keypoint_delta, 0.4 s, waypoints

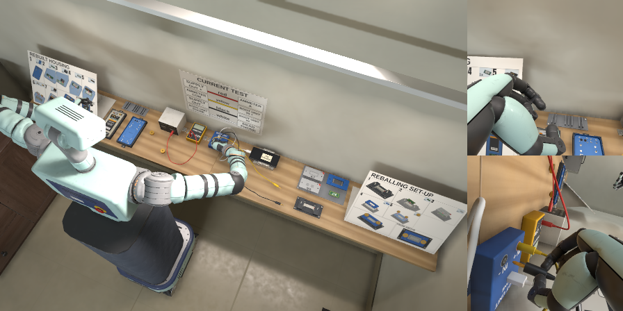R -55 1522 901, 7 56 83, -98 -9 15, 3, tips 15 27 90, 15 47 92, 6 38 53. L -644 1329 954, 67 72 15, 16 6 -99, 14, tips 14 -21 91, 14 -58 92, 5 -36 62. Base. Camera 1592, 1 88 47, 100 -1 0

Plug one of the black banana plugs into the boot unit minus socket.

R500502500496499501505500500t500504498i501495498m500500500 L499500500501501496500500505t500500500i500499500m500500500 B500500500
